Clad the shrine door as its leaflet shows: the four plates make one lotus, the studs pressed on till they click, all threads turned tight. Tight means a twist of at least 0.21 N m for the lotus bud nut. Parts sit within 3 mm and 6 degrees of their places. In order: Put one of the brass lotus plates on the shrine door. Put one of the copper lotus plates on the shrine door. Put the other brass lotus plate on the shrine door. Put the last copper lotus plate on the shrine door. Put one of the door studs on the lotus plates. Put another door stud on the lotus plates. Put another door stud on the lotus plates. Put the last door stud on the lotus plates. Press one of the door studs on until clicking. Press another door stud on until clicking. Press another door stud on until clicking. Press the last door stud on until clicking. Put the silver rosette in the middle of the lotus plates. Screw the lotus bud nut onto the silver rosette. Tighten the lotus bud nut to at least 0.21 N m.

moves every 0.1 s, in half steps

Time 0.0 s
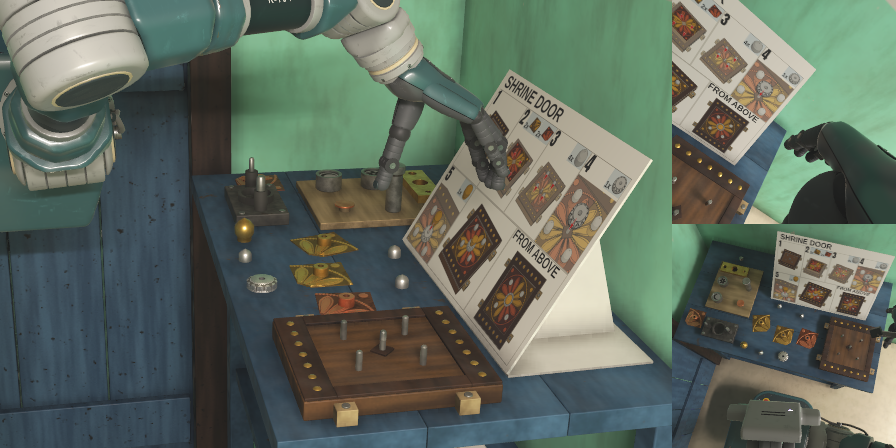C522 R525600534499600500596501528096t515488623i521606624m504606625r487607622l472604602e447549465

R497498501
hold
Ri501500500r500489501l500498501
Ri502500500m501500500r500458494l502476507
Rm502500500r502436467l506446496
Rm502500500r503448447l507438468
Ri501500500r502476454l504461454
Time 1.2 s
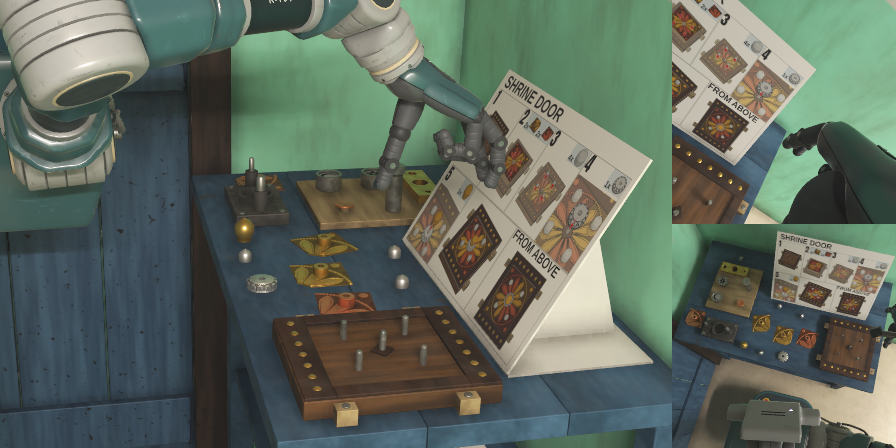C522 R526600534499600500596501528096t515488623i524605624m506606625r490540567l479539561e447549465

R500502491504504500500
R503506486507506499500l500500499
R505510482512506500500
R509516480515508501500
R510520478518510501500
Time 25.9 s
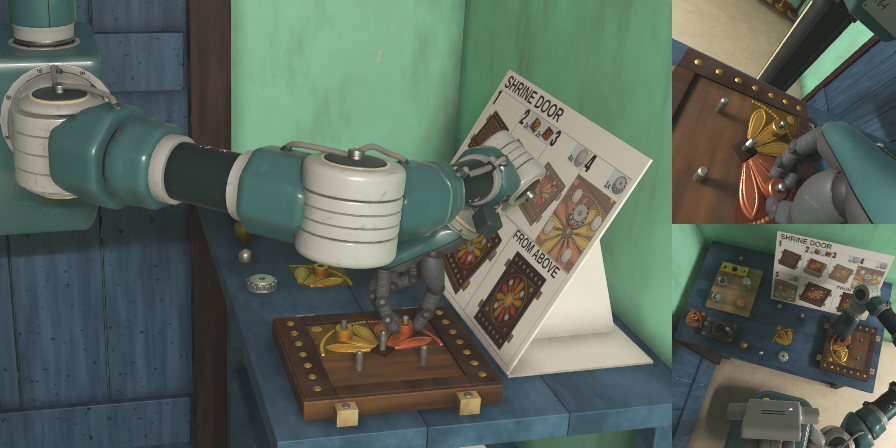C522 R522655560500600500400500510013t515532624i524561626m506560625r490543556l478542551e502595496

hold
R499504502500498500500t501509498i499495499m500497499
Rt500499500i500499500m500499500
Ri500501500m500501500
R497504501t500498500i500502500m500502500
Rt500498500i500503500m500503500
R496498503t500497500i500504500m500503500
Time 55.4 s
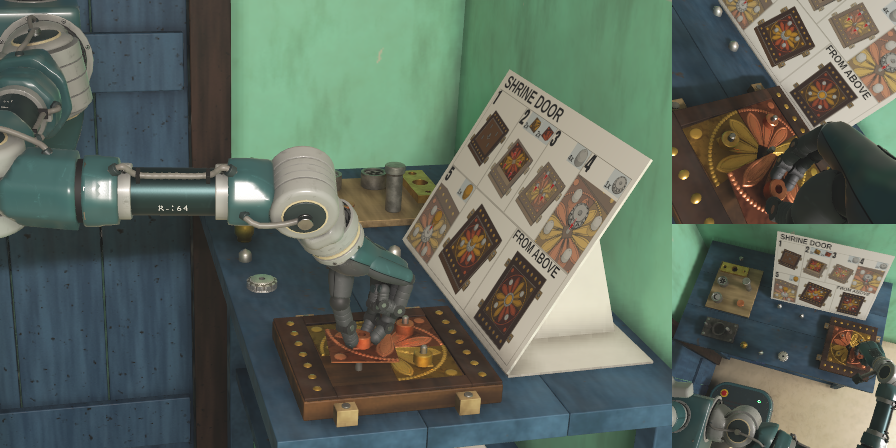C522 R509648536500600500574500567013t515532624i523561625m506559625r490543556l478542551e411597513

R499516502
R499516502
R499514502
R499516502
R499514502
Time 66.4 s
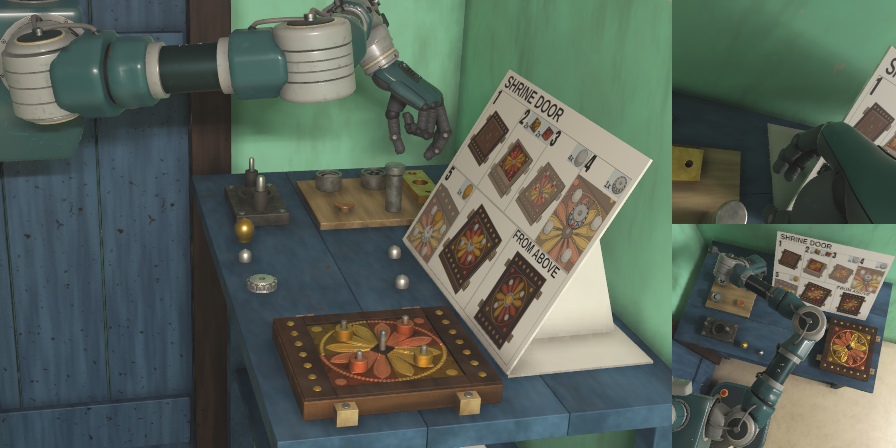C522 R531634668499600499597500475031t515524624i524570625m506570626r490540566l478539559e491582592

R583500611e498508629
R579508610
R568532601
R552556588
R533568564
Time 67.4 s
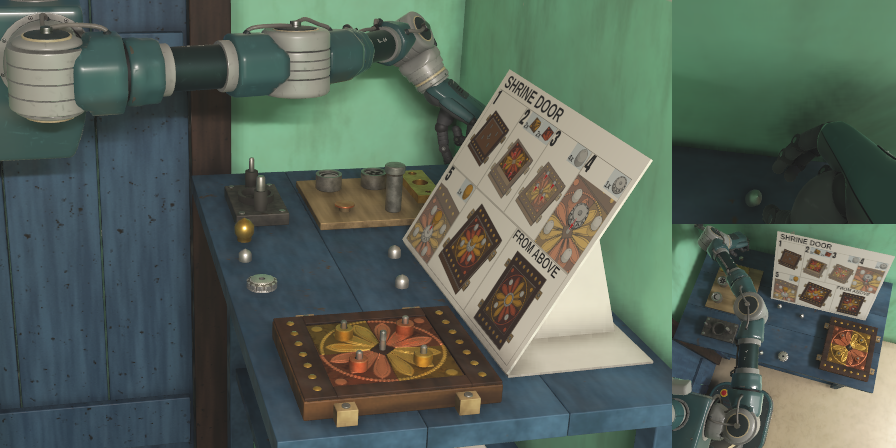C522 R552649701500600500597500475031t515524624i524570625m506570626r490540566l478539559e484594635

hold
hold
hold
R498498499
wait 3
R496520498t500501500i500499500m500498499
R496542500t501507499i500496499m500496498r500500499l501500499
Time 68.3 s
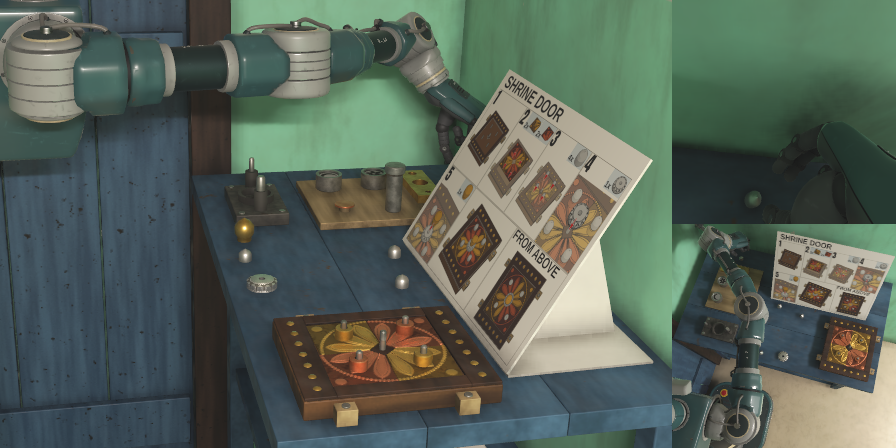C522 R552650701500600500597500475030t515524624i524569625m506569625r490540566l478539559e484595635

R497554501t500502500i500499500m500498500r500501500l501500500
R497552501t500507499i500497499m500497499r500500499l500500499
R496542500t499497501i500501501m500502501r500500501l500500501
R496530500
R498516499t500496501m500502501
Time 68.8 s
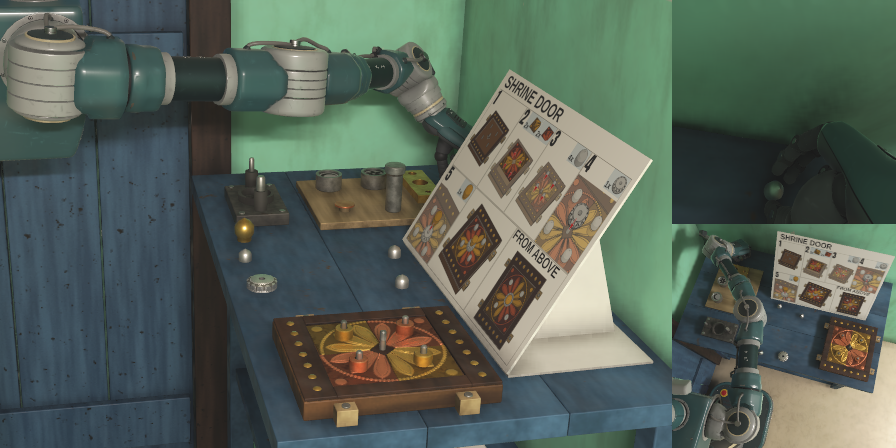C522 R552662701500600500597500475026t515527624i524568626m506568625r490540566l479539560e482602636

R498506499
hold
hold
Rt500506500i500494500m500495500
hold
Ri500493500m500495500
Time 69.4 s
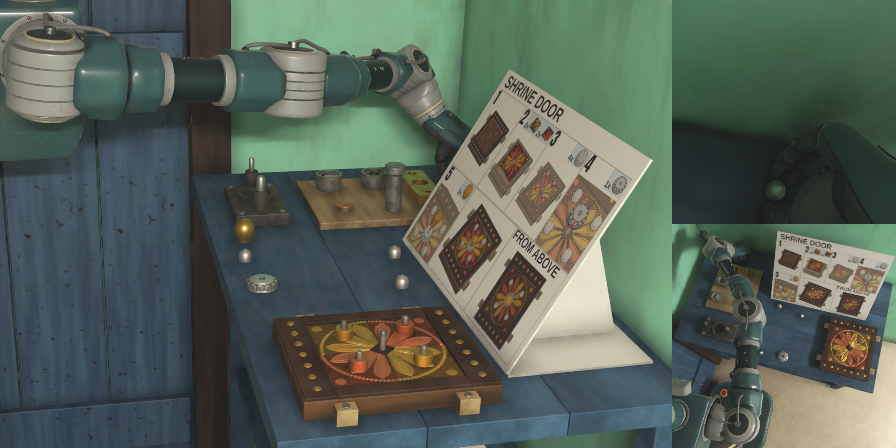C522 R552662701500600500597500475022t514527625i524564626m506565625r490540566l479539560e482602637

Rt501507500i500493500m500495500
Rt501507500i500493500m500495500
Ri500493499m500495500
Rt501509499i500494499m500495500
Rt501504499i500498499m500495500
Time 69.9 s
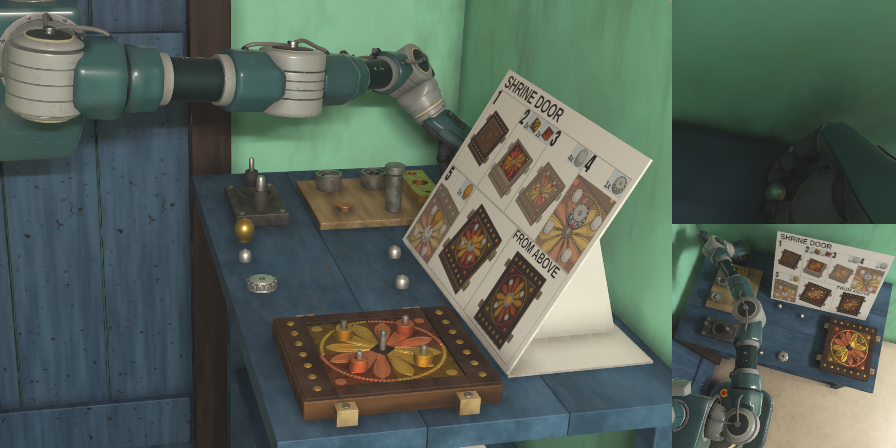C522 R552662701500600500597500475013t514529626i524557626m506558626r490540566l479539560e482602637

Rt501507498i499497499m500499499
Rt501513496i498495498m500497498r500500499l500500499
Rt502519495i498492498m500496497r500500497l500500497
Rt502521494i498491497m500494497
R499500497m499493497r500500497l501500497
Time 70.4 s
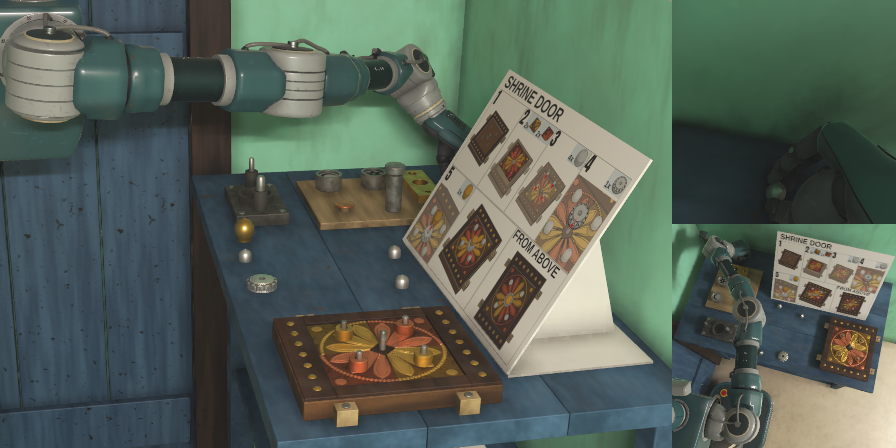C522 R552662701500600500597500475010t514531625i524556626m507558625r490540564l479539558e482602637

R499490497r500500497l501501498
R498464499r500500497l501501498
R496428500
R492396493t503517495i498490496r500500497l500500498
R486380483
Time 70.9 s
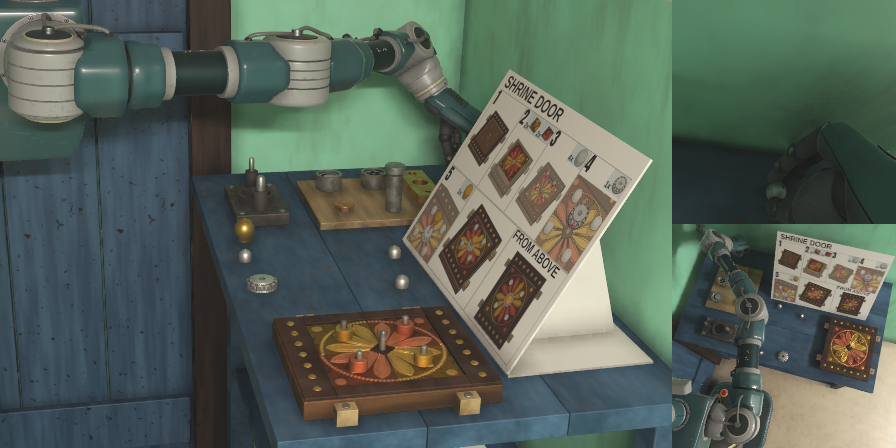C522 R552650700500600500597500475010t514532625i525557626m506558625r490540560l479540555e484596634

R476394461
R458432436i497490496r500501498l500500498
R445466413
R436486396499496502500e524488365
R429496388499488502500r499501499l500501499e514494355
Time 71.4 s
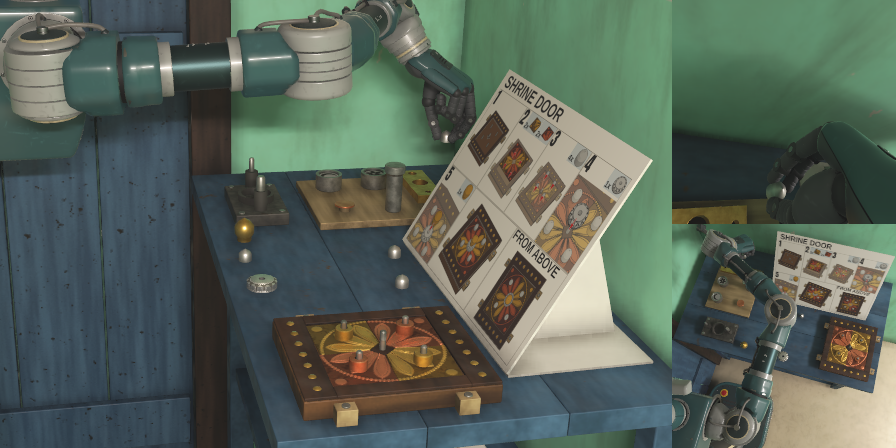C522 R542633683501600500597499476009t514532625i525556626m506557625r491541558l479540552e491587608

R427502384499464502500e499496335
R428504385498440504500
R437502386498424504500i497489496r500501499l500501499
R449502390498418504500
R462502395499414502500
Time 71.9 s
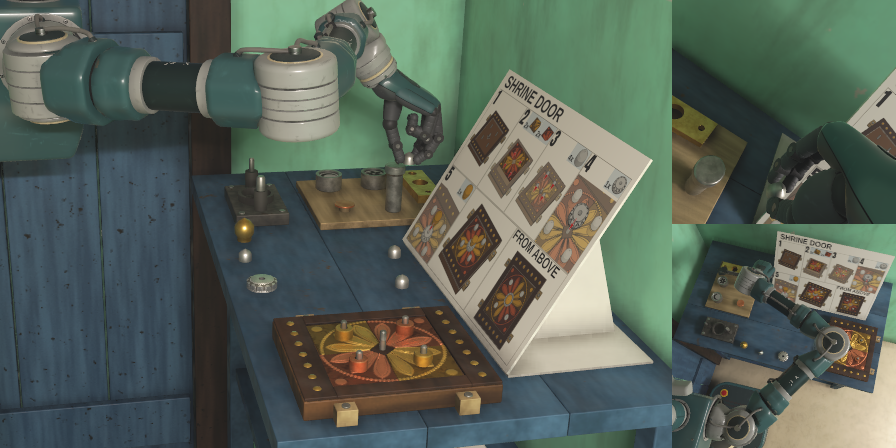C522 R526633653501600499596500526009t514532625i524557626m505557625r490542556l478542551e485588564

R473500399501414503500
R480500403501418503500e420510388
R485500407502420501500e427508412
R486500408502422501500
R487500406502422501500
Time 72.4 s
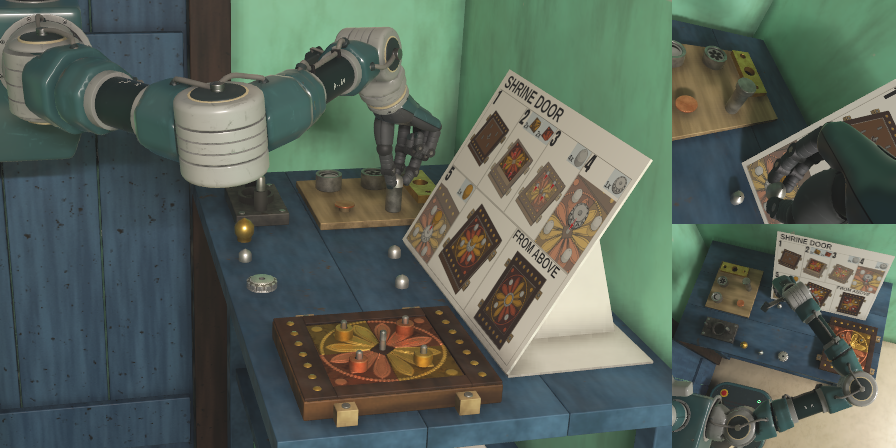C522 R521633628500600499555500584009t514532625i524557626m505557625r490542556l478542551e467591537

R486502401500420500500
R485500394500418500500
R484500384501420503500
R481500376501424503500
R481500369500442500500
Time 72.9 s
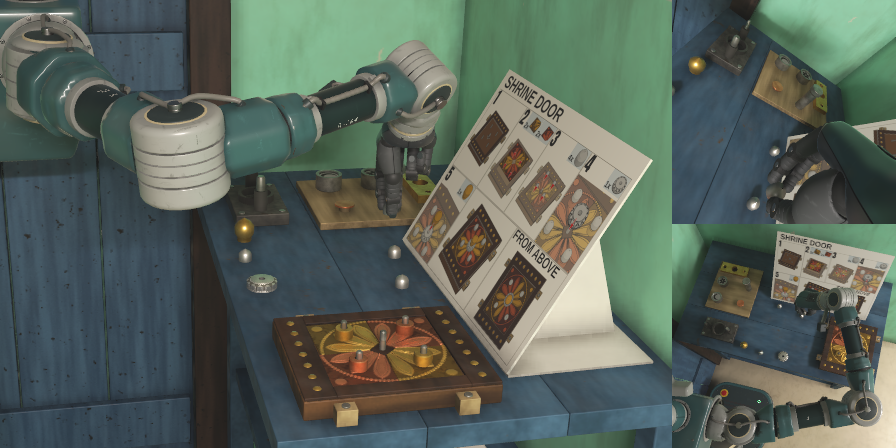C522 R517633600500600500488500599009t514532625i524557626m505557625r490542556l478542551e458594530

R480500366500468500500
R479500363499488502500
R479502363
R480500366499498502500
R480502366
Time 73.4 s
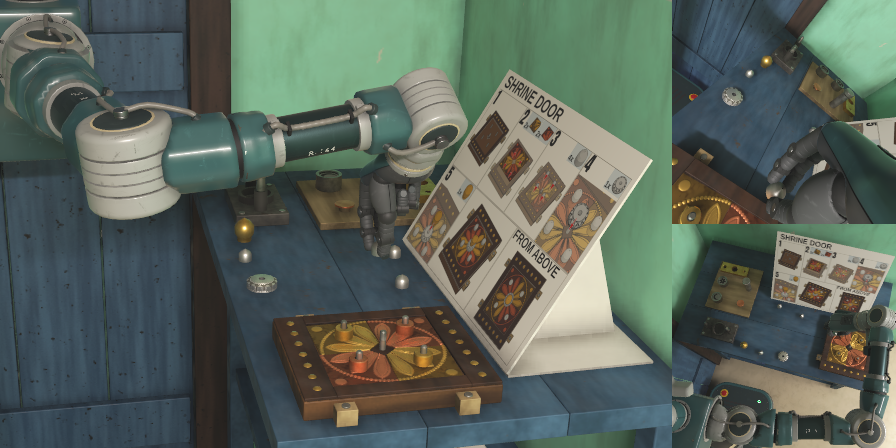C522 R513633565500600500474500596009t514532625i524557626m505557625r490542556l478542551e445594522

R479514372
R479530381
R479546404
R484554434
R490544465
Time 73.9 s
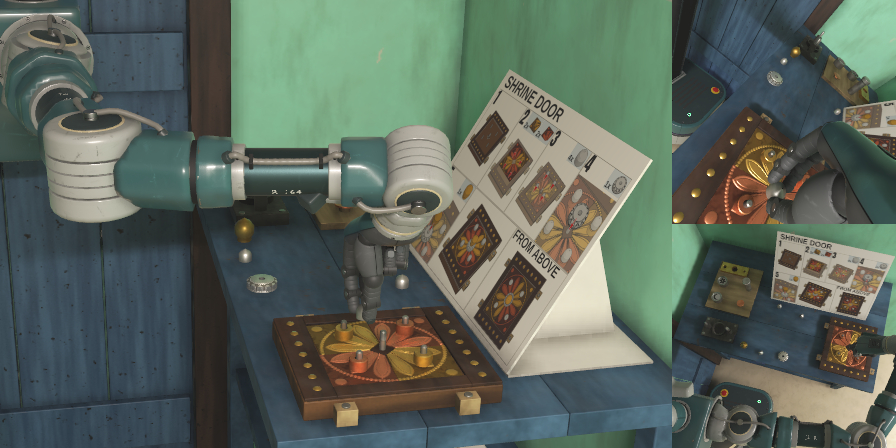C522 R509642538500600501473499596009t514532625i524557626m505557625r490542556l478542551e438594519

R493522487
hold
hold
hold
hold
Ri497488495r500501500
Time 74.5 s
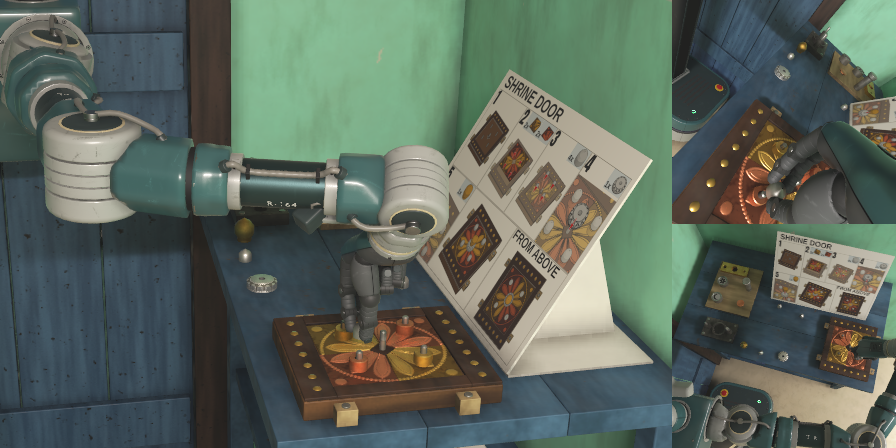C522 R508645536500600500473500596009t514532625i524557626m505557625r490542556l478542551e438594519

hold
R498496504
hold
hold
R497500501
R496508503
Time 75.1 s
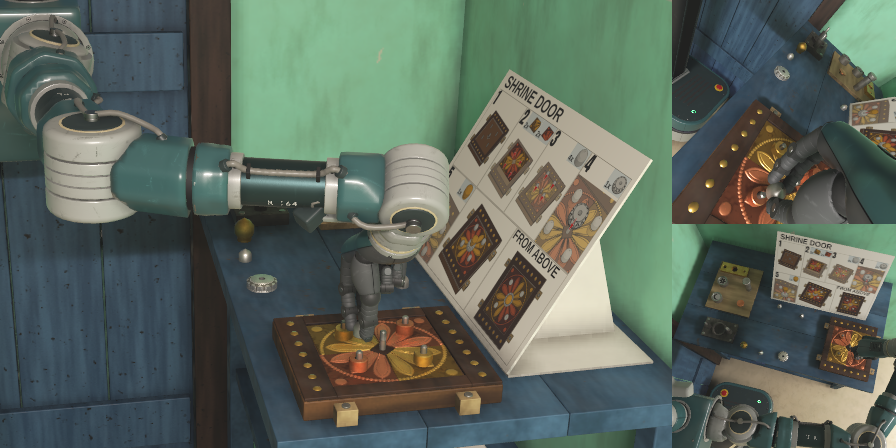C522 R508645536500600500473500596009t514532625i524556626m505557625r490543556l478542551e438594519

R494516506
R494520506
R496518503
R497516501
R497514501
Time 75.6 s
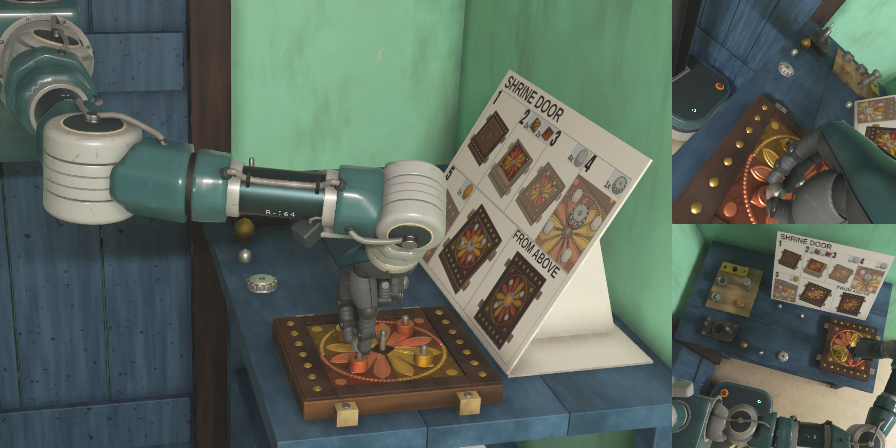C522 R508649537500600500473500596009t514532625i524556626m505557625r490543556l478542551e438594519

R499510502
R499508502
R497506501
R496506503
hold
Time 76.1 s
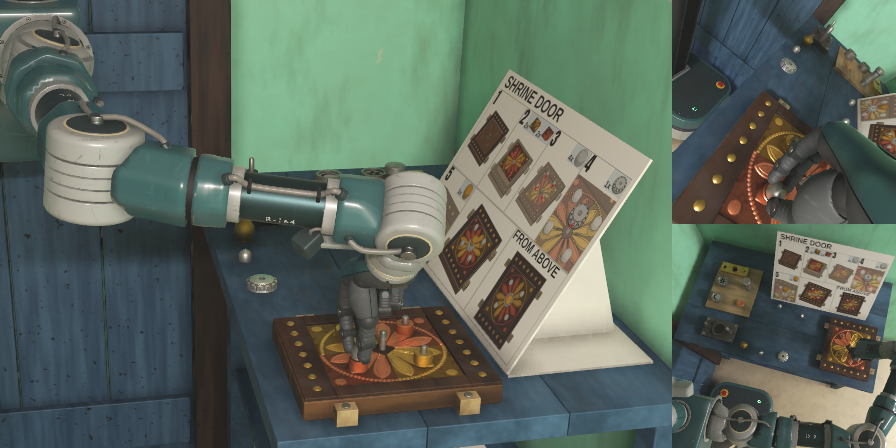C522 R508652537500600500473500596009t514532625i524556626m505557625r490543556l478542551e438595519

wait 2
Rt502509498i498494498m500497499
Rt500499500i500499500m500499500
Ri500501500m500501500
Rt500499500i500502500m500502500
Rt500499500i500502500m500503500
R497494501500498500500t500498500i500503500m500503500
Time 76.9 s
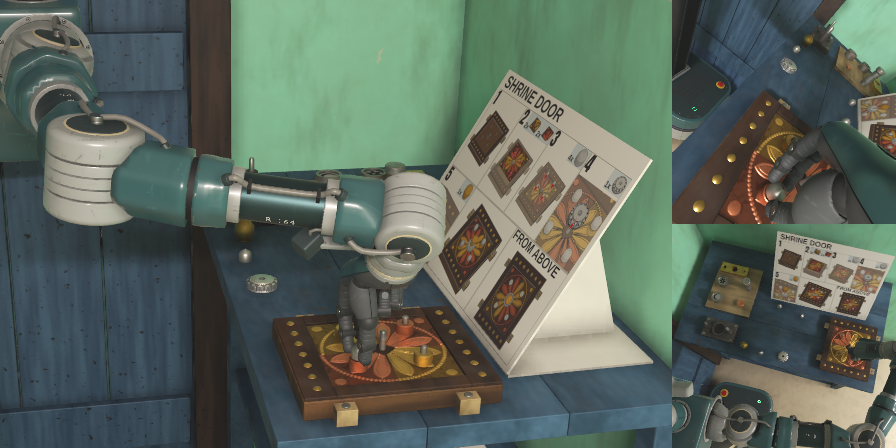C522 R508652537500600500473500596014t513529625i524559626m505559625r490543556l478542551e438595519

R496458503500494500500t501493499i500511499m500509500r500499502l500498503
R494420511500486500500t501494499r500498506l500499503
R481406542500470500500t501497499i499507500m501507500r500499505l501498506
R465418577500456500500r500499503l500500504
R453450607500444500500t501501500r500500502l500500503
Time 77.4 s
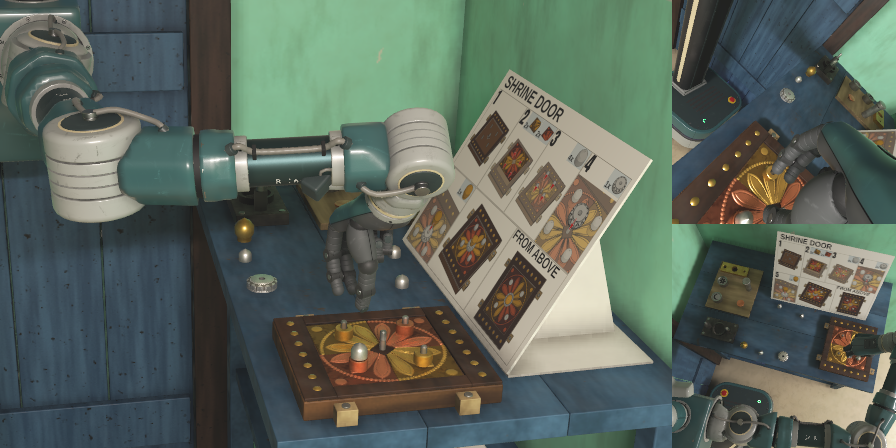C522 R504636544500600500455500589029t514524624i524569626m506568625r490541561l478540556e439594519

R445480621500436500500r500500502l500500502
R441498628499430502500r500500502
R440502629501426503500t500501500r500500502
R440500631501422503500r500500502l501500501e562506529
R441500632502420501500
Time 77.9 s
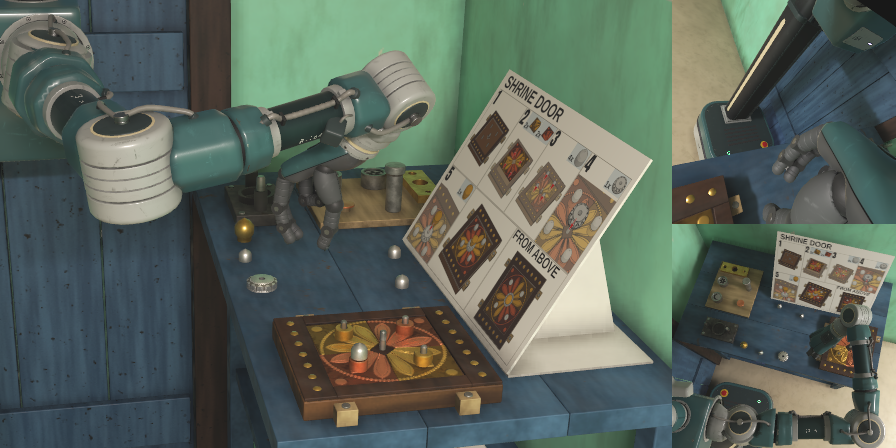C522 R490633576500600499411501546028t515525624i523568626m506569625r490541564l478540558e448595524

R440500631502422501500r500499501
R440502631501424503500r500499501l500499501
R440502631501430503500e597502585
R440508629502434501500e594480595
R445530616502444501500
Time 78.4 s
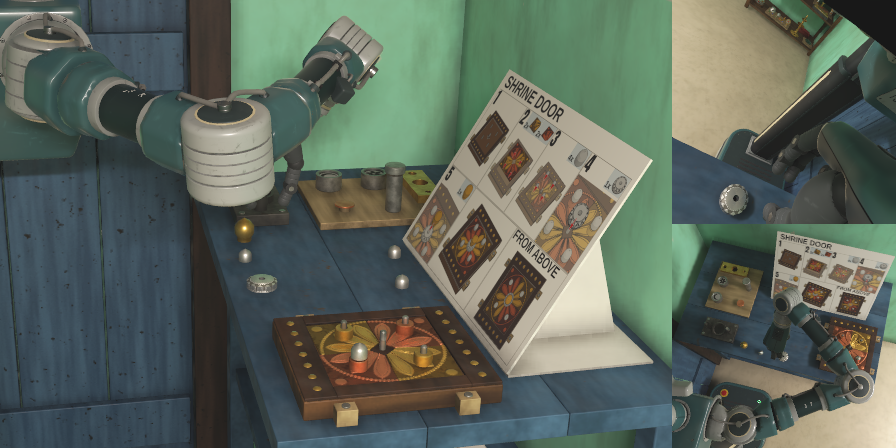C522 R475634608500600499402500482028t515525624i523568626m506569625r490540566l479539560e472595543

R453554598502454501500e566486588
R467570569502468501500
R479566543500482500500
R487544520502492501500
R495516509
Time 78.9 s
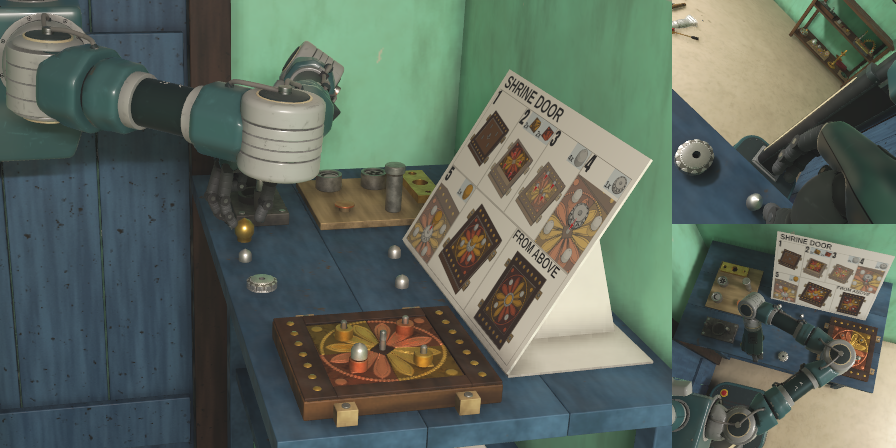C522 R467648624500600499410499457028t515525624i523568626m506569625r490540566l479539560e483598560

hold
hold
R498520504
R500542504
R498554504
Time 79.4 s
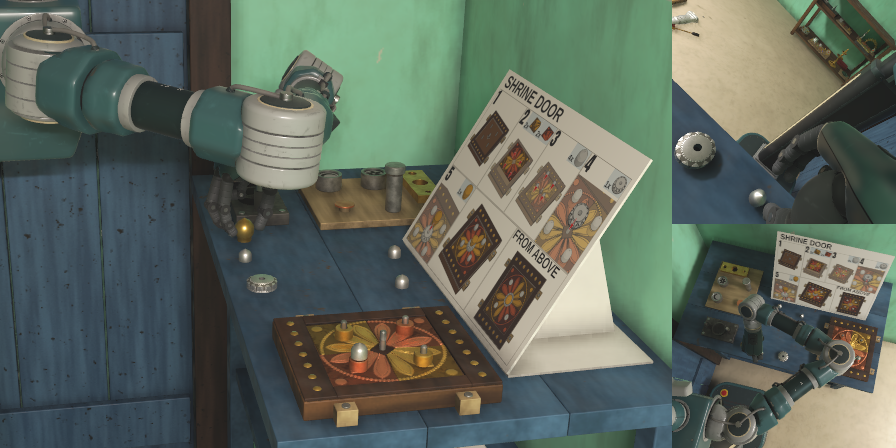C522 R467653625500600500410500457028t515525624i523568626m506569625r490540566l479539560e483600560

R499550502
R499542502e499514502
R499530502
R496516503
R497506501
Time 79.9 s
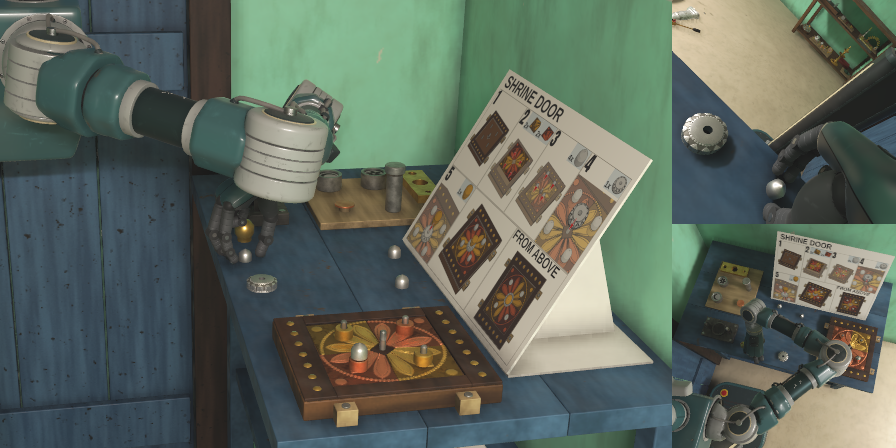C522 R468662625500600500410500457028t515525624i523568626m506569625r490540566l479539560e483604561

hold
hold
R497502501t500505500i500494500m500495500
R498500499
Rt500505500i500494500m500495500
Rt500505500i500493499m500495500
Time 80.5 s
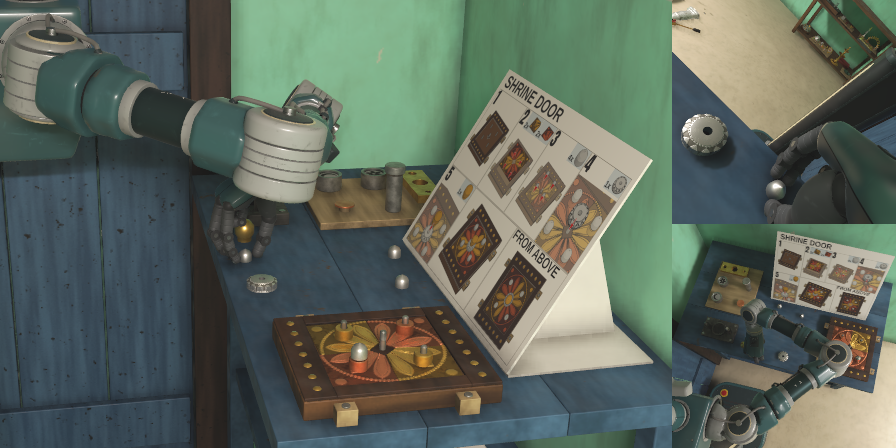C522 R468662625500600500410500457019t515529624i523563626m506564625r490540566l479539560e483604560

Ri500493500m500495500
Rt500505500m500495500
Rt500503500i500499500m500495500
Rt500501499m500494499
Rt500506498i500495499m500498499
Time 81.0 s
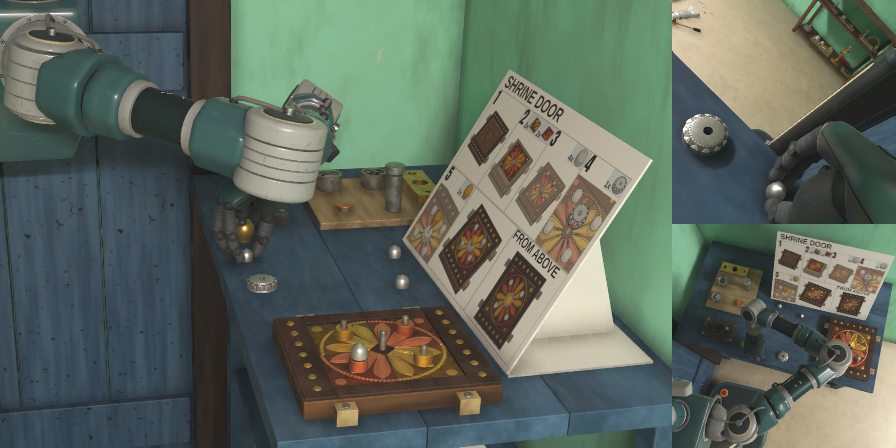C522 R468662625500600500410500457013t515530625i524559626m506558626r490540566l479539560e483604560

Rt501512497i499492498m500497498r500500498l500500498
Rt501518495i498490497m499495497r500500497l501500497
Rt502517495m499494497
Rm499493497r500500497l501501497
Ri498491497r500500497
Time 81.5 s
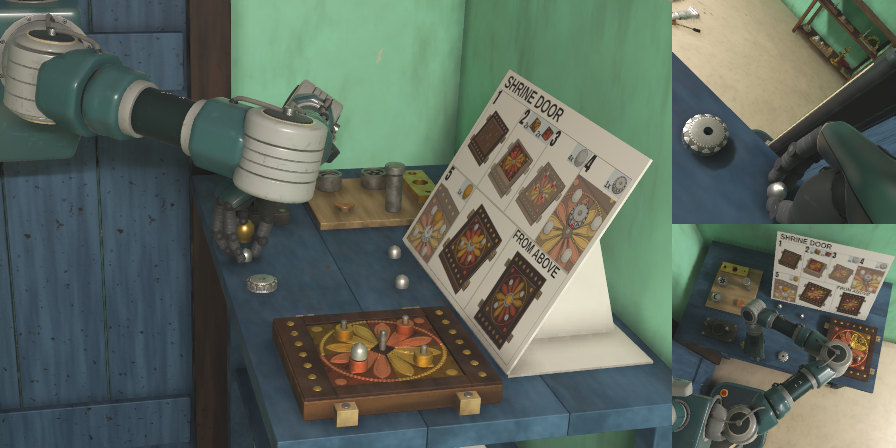C522 R468662625500600500410500457010t514533624i524557626m506558625r490540563l479539556e483604560

R499492502l500500498
R499478502r500500497l500500498
R501444494500506500500
R506416481500516500500r500501497l500501498
R523412449498536499500
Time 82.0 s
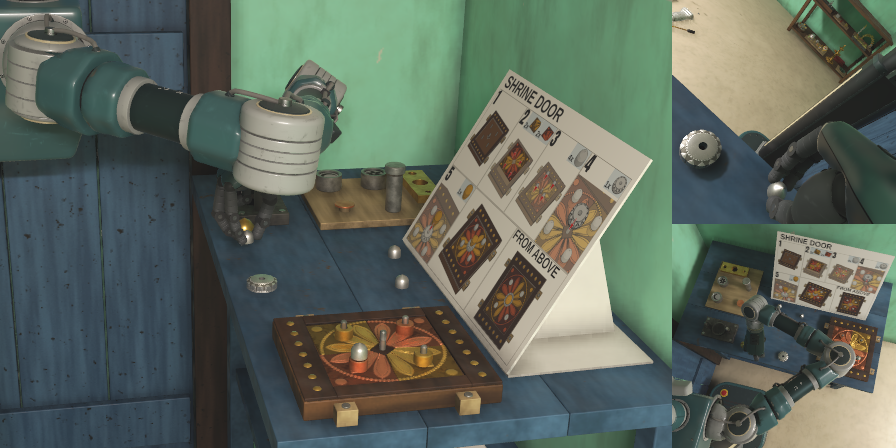C522 R469652623500600500408500461010t515533624i524557626m506558625r491540559l479540553e481599557

R541428417498552499500
R553458390500566500500r499501499l500501498e412474386
R557484379500576500500e399482390
R559496375500582500500
R561498376498582499500r500501499
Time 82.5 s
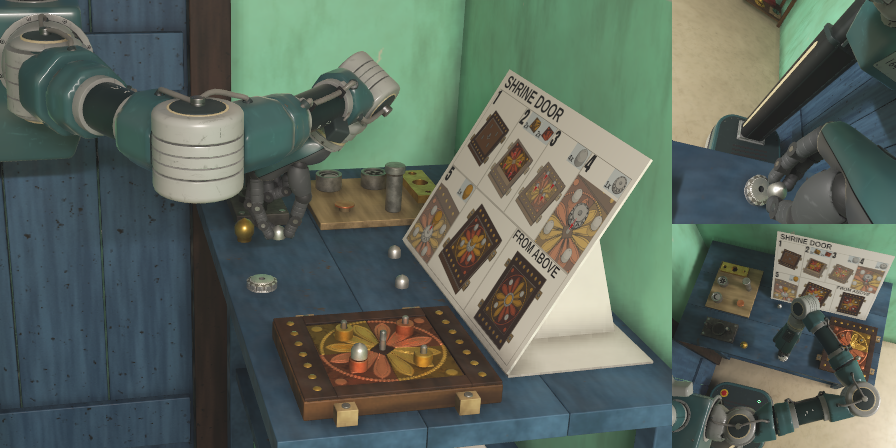C522 R482642596500600501402500520010t515533624i524557626m506558625r490541557l478541551e460594531

R560500378498580499500
R560500378498576499500
R557500379498568499500
R554502386498558499500
R545508406498540499500
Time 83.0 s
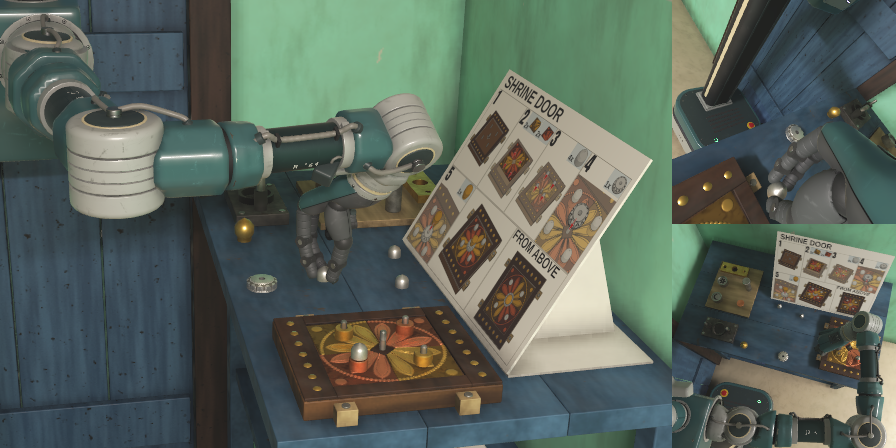C522 R498642565499600501434499575010t515533624i524557626m506558625r490542556l478541551e443594521

R535514428498522499500
R520512463498508499500
hold
R499500502
R496498503499500497500
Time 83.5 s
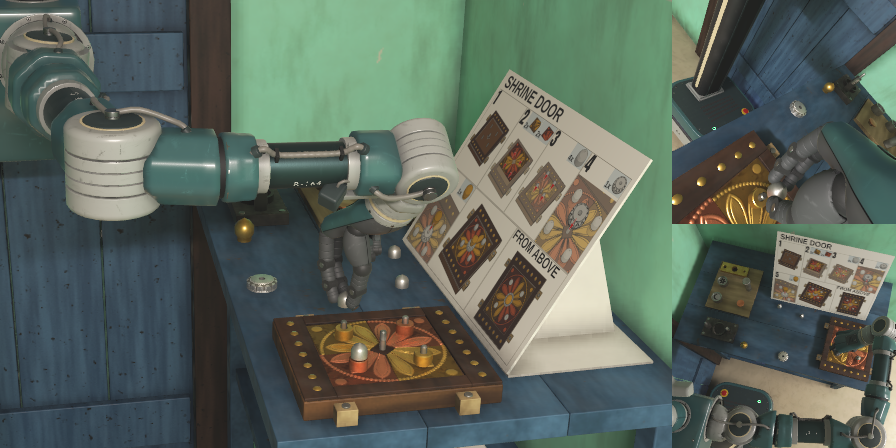C522 R503645555499600500442499581010t515533624i524557626m506558625r490542556l478541551e443594521

hold
hold
R499508502
R498518504
R496522503
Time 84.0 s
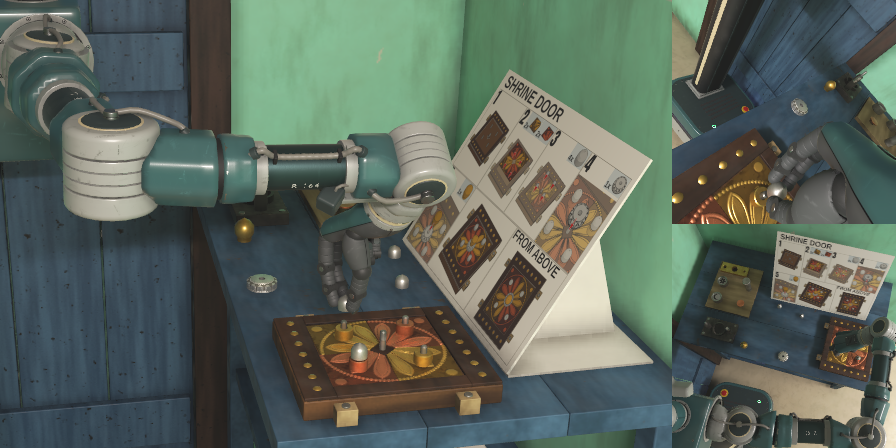C522 R504647555500600500442500582010t515533624i524557626m506558625r490542556l478541551e442594520

R496518503
R497514501
R497512501i498490496m500492496r500501500
R497512501
R499510502
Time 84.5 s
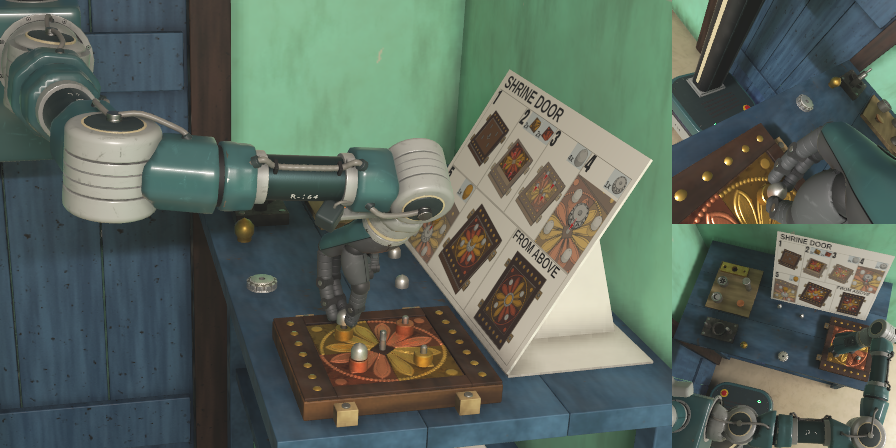C522 R503651555500600500442500581010t515533624i524557626m506558625r490543556l478541551e442595521

R499508502
R499506502
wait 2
Rt500511497i498493498m500495498
Rt500504499i499498499m500498499
Rt500499500i500501500m500501500
Rt500499500i500501500m500501500
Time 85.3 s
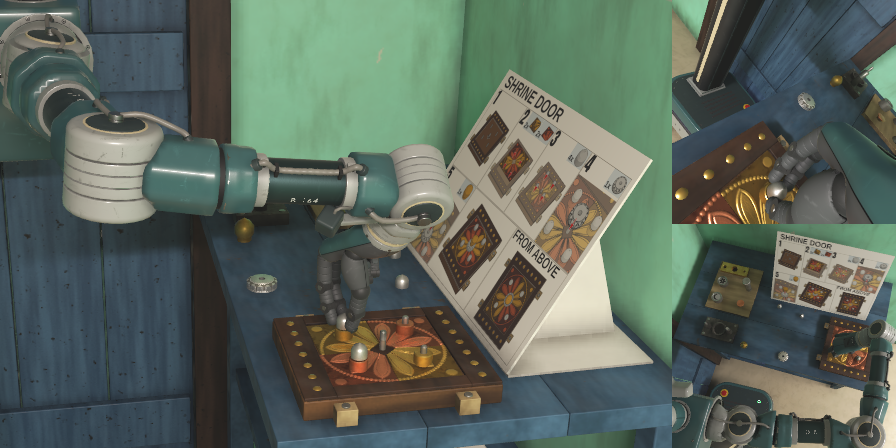C522 R503652555500600500442500582012t515531625i524558626m506559625r490543556l478541551e443595521

Rt500498500i500501500m500502500
R498494504t500498500i500502500m500502500
R499464511t500494500i500507499m500506500r500499501l500499501
R502434526t500494500i500511499m500508500r500498504l501498503
R511430559i500508499r500499503l500498505e524490511
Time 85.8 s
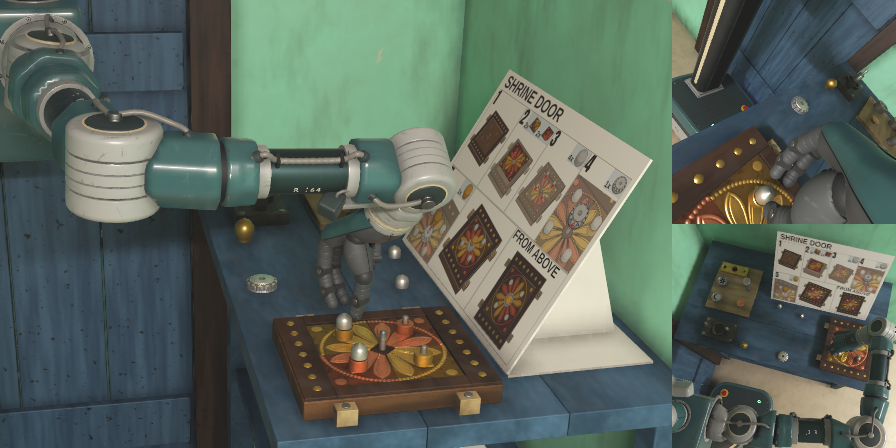C522 R504646557500600500442500581024t515526625i524565625m506565625r490542557l478540552e443594521

R521446591t500499500i500504500r500499507
R525470612r500499505l500500502
R527488617i500499500r500499505l500501503
R528498620
R527500622r500500502
